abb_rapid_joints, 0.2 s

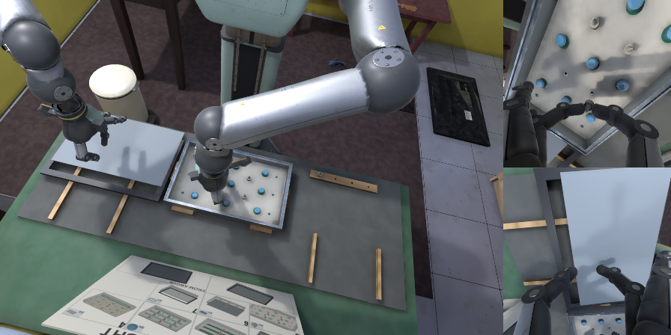R joints 113 49 -127 112 -67 6 -31, 484 -288 946, 0 0 -100, -100 0 0, 28, tips 0 -24 145, 23 101 131, 0 22 147, -23 101 131. L joints 94 13 -112 90 -66 14 18, 485 13 898, -15 -8 -98, 85 50 -17, 8, tips 0 16 129, 23 -84 142, 0 -10 131, -23 -85 142. Torso joints 770. Base. Camera 792 114 1608, -48 -1 -88, -21 97 11
T_ROB_R: MoveAbsJ [112.5,49.5,-126.9,112.1,-66.5,6.2,-30.7], vmax, fine, tool0;
T_ROB_R: g_MoveTo 28.2;
T_ROB_R: Set_thumb [0.0,-24.1,144.8];
T_ROB_R: Set_index [23.0,100.7,130.9];
T_ROB_R: Set_middle [0.0,21.8,146.7];
T_ROB_R: Set_ring [-23.0,100.7,131.0];
T_ROB_L: MoveAbsJ [94.5,12.6,-111.8,90.0,-66.3,13.9,18.1], vmax, fine, tool0;
T_ROB_L: g_MoveTo 8.1;
T_ROB_L: Set_thumb [0.0,15.6,129.1];
T_ROB_L: Set_index [23.0,-84.1,142.2];
T_ROB_L: Set_middle [0.0,-10.2,131.1];
T_ROB_L: Set_ring [-23.0,-84.5,141.6];
Set_torso [770.4];
Set_base [0.0,0.0,0.0];

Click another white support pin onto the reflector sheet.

T_ROB_R: Set_thumb [0.0,-24.2,145.1];
T_ROB_R: Set_index [23.0,103.2,128.5];
T_ROB_R: Set_middle [0.0,22.2,146.8];
T_ROB_R: Set_ring [-23.0,103.3,128.4];
T_ROB_L: MoveAbsJ [92.6,12.7,-112.5,88.8,-65.0,13.2,16.9], vmax, fine, tool0;
T_ROB_L: g_MoveTo 0.0;
T_ROB_L: Set_thumb [0.0,11.8,127.0];
T_ROB_L: Set_index [23.0,-84.0,142.3];
T_ROB_L: Set_middle [0.0,-4.3,127.9];
T_ROB_L: Set_ring [-23.0,-84.6,141.5];
Set_base [0.1,0.0,0.0];
